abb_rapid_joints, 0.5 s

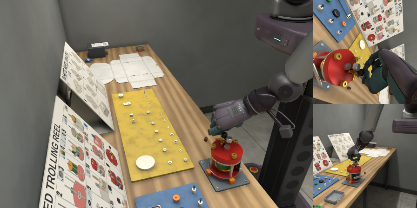R joints -81 69 -24 112 107 -24 -53, 365 209 135, 6 -50 -87, 99 11 0, 0, tips 14 43 105, 19 52 109, 7 45 63, -10 43 56, -22 42 51. Torso joints 887. Base. Camera 629 774 614, -11 -84 -53, -99 15 -3
MoveAbsJ [-81.1,69.4,-24.4,111.9,107.1,-24.2,-53.3], vmax, fine, tool0;
g_MoveTo 0.0;
Set_thumb [14.0,42.9,104.9];
Set_index [19.4,52.5,108.8];
Set_middle [6.7,44.9,62.7];
Set_ring [-9.8,42.9,56.1];
Set_little [-21.7,41.8,50.9];
Set_torso [886.6];
Set_base [0.0,0.0,0.0];

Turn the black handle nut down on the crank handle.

MoveAbsJ [-86.0,70.8,-26.4,116.2,104.3,-20.8,-46.0], vmax, fine, tool0;
Set_thumb [17.7,46.0,102.9];
Set_index [20.2,43.8,103.6];
Set_middle [6.7,45.0,63.8];
Set_ring [-9.9,43.2,56.6];
Set_little [-21.2,41.9,52.1];
Set_torso [885.6];
Set_base [0.0,0.0,0.1];
